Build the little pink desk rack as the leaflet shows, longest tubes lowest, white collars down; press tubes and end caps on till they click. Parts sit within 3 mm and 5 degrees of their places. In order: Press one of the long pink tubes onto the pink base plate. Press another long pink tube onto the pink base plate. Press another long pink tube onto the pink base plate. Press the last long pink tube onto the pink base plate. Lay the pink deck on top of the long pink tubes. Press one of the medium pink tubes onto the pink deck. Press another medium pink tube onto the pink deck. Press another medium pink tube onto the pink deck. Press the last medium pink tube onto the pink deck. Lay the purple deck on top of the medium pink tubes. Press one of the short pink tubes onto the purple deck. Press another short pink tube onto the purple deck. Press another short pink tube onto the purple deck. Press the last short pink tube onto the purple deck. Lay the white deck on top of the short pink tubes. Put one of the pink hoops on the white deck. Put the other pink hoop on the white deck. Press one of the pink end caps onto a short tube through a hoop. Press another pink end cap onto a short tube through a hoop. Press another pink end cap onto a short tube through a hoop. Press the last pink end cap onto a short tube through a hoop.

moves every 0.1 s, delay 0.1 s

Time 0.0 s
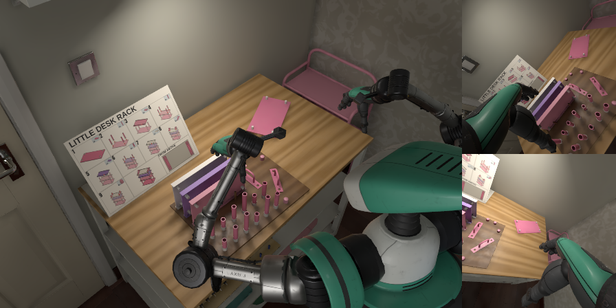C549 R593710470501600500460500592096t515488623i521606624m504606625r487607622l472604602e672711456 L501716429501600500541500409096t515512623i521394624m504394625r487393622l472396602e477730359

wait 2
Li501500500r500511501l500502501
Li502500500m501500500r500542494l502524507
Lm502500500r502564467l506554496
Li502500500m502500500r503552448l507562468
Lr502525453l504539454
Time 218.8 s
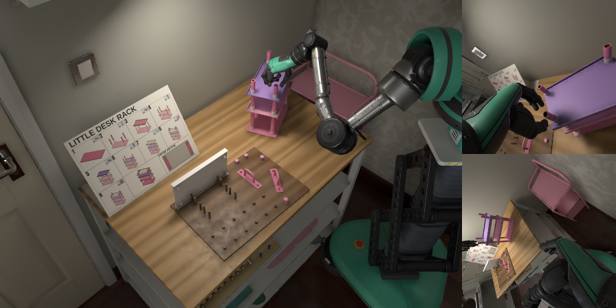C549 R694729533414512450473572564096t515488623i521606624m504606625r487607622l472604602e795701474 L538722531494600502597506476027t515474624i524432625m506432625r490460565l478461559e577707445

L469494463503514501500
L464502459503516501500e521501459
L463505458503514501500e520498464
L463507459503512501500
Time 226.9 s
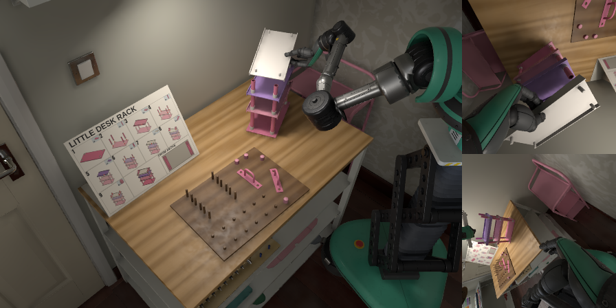C549 R694729533414513450473572564096t515488623i521606624m504606625r487607622l472604602e795701474 L551712558407514533484401498000t515459623i522445625m504446624r490457556l478459551e567697470

L501513501496501501500
L501510500
hold
L500501500
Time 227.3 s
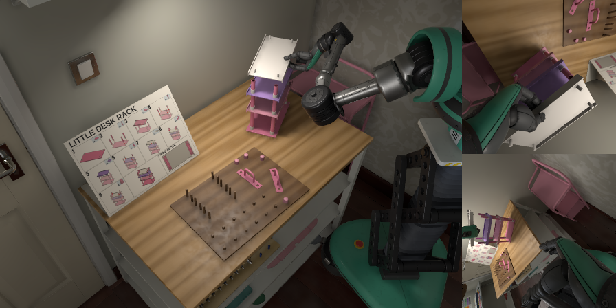C549 R694729533414513450473572564096t515488623i521606624m504606625r487607622l472604602e795701474 L551717559407515533486401505000t515459623i522445625m504446624r490457556l478459551e567698470

hold
Lt502471485i498516493
hold
L500500499
L500503498497501501500
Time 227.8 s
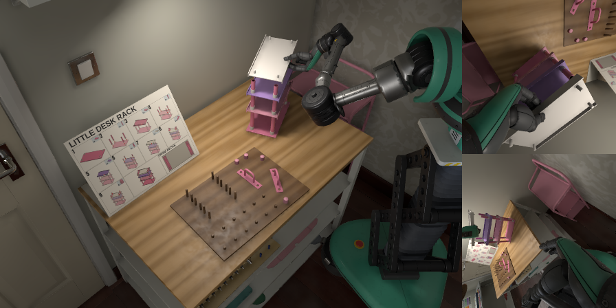C549 R694729533414512450473572564096t515488623i521606624m504606625r487607622l472604602e795701474 L551717559407515534486401505000t515459623i521445625m504446624r490457556l478459551e567698470

L499506498495502502500
L499507498494502502500
L499508497494502502500
L499509498
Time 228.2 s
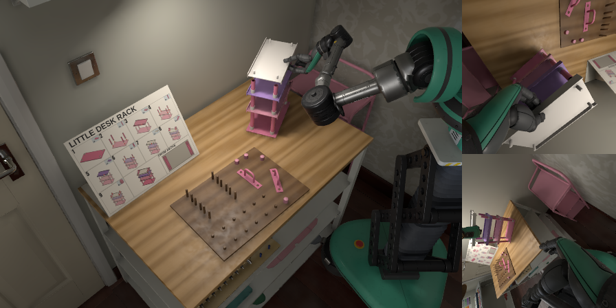C549 R694729533414512450473572564096t515488623i521606624m504606625r487607622l472604602e795701474 L551720558407515535488401511000t515459623i521445625m504446624r490457556l478459551e567697470

L500510499t501471485
L501510500
L501509500
L500508500
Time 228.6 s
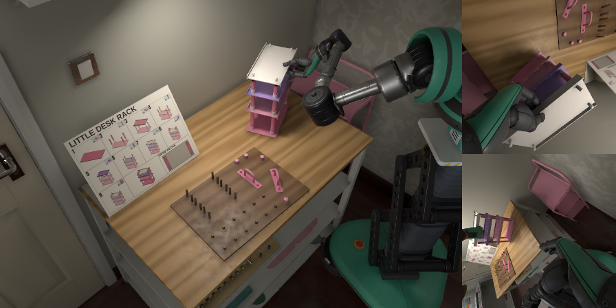C549 R694729533414513450473572564096t515488623i521606624m504606625r487607622l472604602e795701474 L551724558408515535489402514000t514459623i521445625m504446624r490457556l478459551e568698470

L500508500
L500506499
L500503499
L500501500
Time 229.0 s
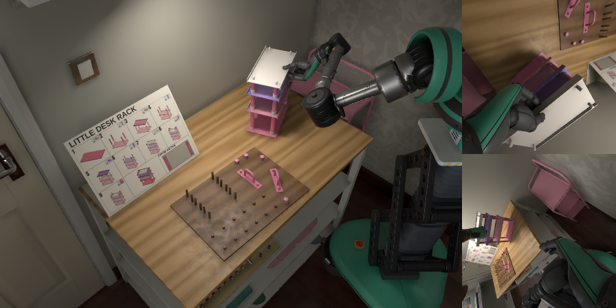C549 R694729533414512450473572564096t515488623i521606624m504606625r487607622l472604602e795701474 L551727558408515535489402514000t514459623i521445625m504447624r490457556l478459551e568699469

L500501500
Lt500471486
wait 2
L500499500
Lt500477490i499512495m501513493
Lt500492497i500504498m501504498
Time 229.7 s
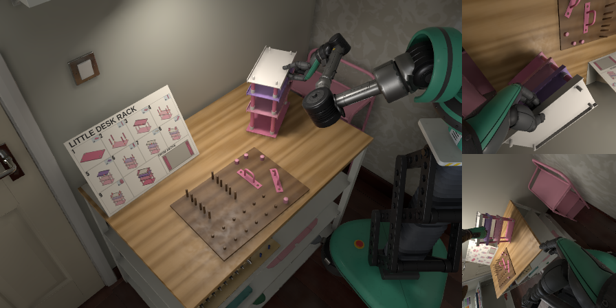C549 R694729533414512450473572564096t515488623i521606624m504606625r487607622l472604602e795701474 L551727558408516535489402514000t514459624i521445625m505447624r490457556l478459551e568699470

L500499500t500501500i500499500m499500500
Lt500501500i500499500m497499500
Lt500502500i500499500m499499500
Lt500502500i500498500m499498500
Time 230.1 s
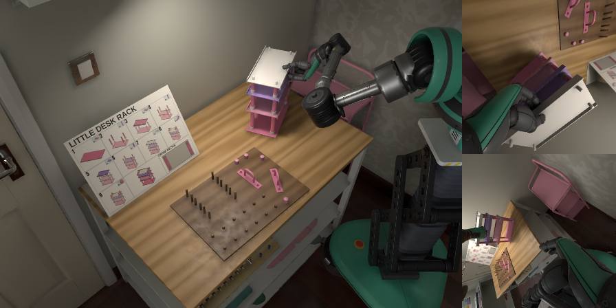C549 R694729533414512450473572564096t515488623i521606624m504606625r487607622l472604602e795701474 L551727558408515535489402514003t514462624i521443625m505444625r490457556l478459551e568699469

Lt500507500i500494500m499494500r500501501l500501501
L500499500t500511500i501488500m500487500r500500503l501503503
Lt501510500i502490500m501490500r500501504l500502505
Li502496500m502494500r500503505
Lr500502506l500500503
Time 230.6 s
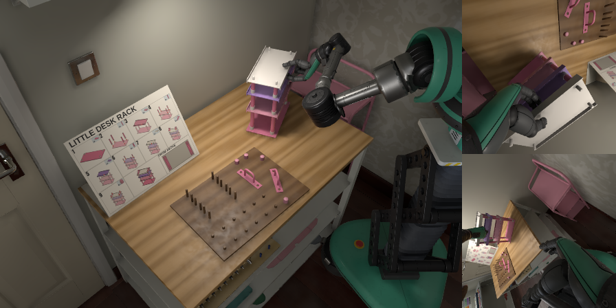C549 R694729533414512450473572564096t515488623i521606624m504606625r487607622l472604602e795701474 L551726558408515535489402514024t514472624i522432625m505433625r490458559l478461554e568699470

Ll500499503
L501500500r500499503
L507500498r500500502l501500502
L513500495
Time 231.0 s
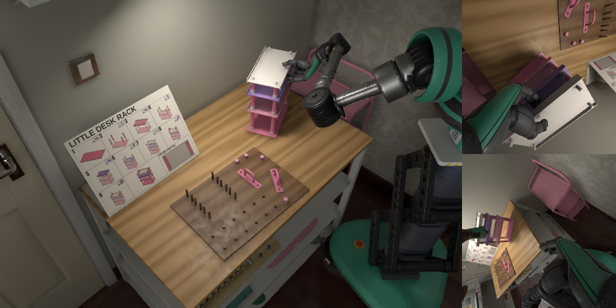C549 R694729533414513450473572564096t515488623i521606624m504606625r487607622l472604602e795701474 L551727558408515535489402514025t515473624i523433625m506433625r490459565l478460558e568699470

L519499492l501500501
L521499491l500500501
L515500494
hold
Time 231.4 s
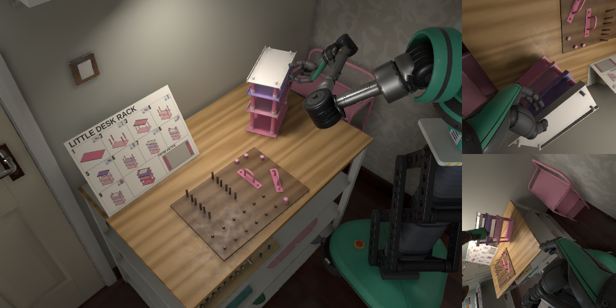C549 R694729533414512450473572564096t515488623i521606624m504606625r487607622l472604602e795701474 L559726555408515535489402514025t515473624i523433625m506433625r490460566l479461559e569700469

hold
L500500500
hold
hold
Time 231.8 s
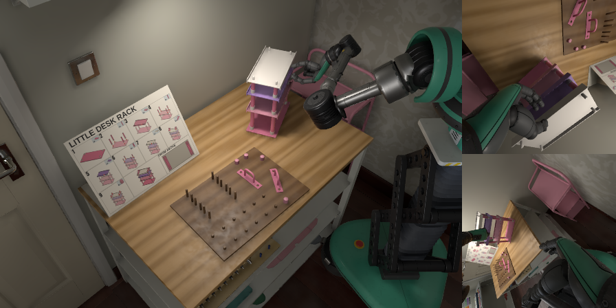C549 R694729533414512450473572564096t515488623i521606624m504606625r487607622l472604602e795701474 L559727555408515535489402514025t515473624i523433625m506433625r490460566l479461559e569701469

hold
hold
L500500499
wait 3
L507499498505495498500
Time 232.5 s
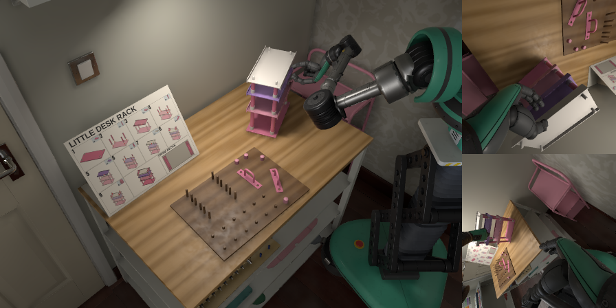C549 R694729533414513450473572564096t515488623i521606624m504606625r487607622l472604602e795701474 L559727554408515535489402514025t515473624i523433625m506433625r490460566l479461559e569700469

L514498495510491495500
L516499493514489494500e512515496
L514501492514488494500
L512502491515487495500
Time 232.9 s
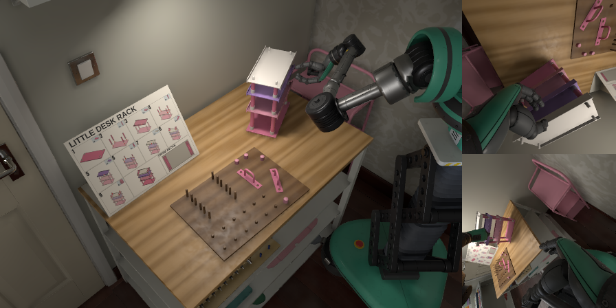C549 R694729533414512450473572564096t515488623i521606624m504606625r487607622l472604602e795701474 L564727552405517526482402498025t515473624i523433625m506433625r490460566l479461559e573706468

L510502490515487495500
L509504489515487496500
L508505489514486496500
L507506488514486497500
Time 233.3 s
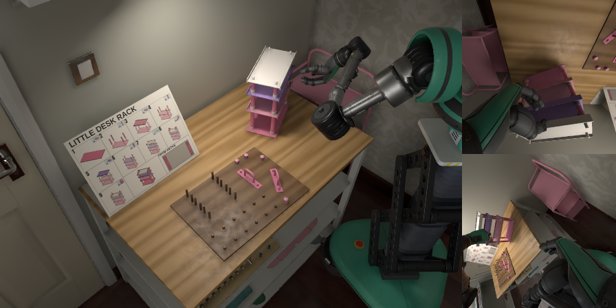C549 R694729533414513450473572564096t515488623i521606624m504606625r487607622l472604602e795701474 L568728548403519512478406473025t515473624i523433625m506433625r490460566l479461559e577710464

L505507487514486497500
L504507486514486498500
L503508486514486498500
L502509485514485499500
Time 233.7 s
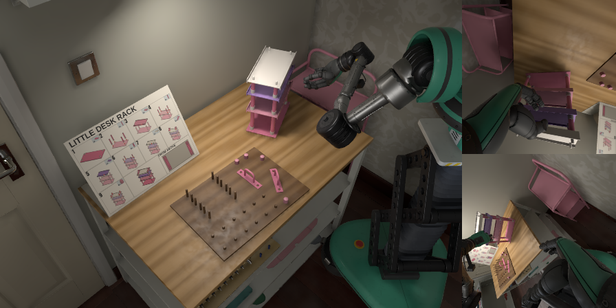C549 R694729533414512450473572564096t515488623i521606624m504606625r487607622l472604602e795701474 L570731542403522497482414451025t515473624i523433625m506433625r490460566l479461559e581714459

L500509484513485499500
L499509484513485499500
L498510484513485500500
L497510483512484500500
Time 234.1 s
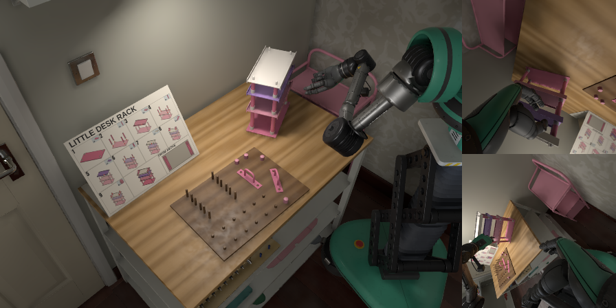C549 R694729533414512450473572564096t515488623i521606624m504606625r487607622l472604602e795701474 L571735535405526481493426433025t515473624i523433625m506433625r490460566l479461559e586716452

L495510482512484500500
L494510482512484500500
L493511482511483501500
L491511482511483501500
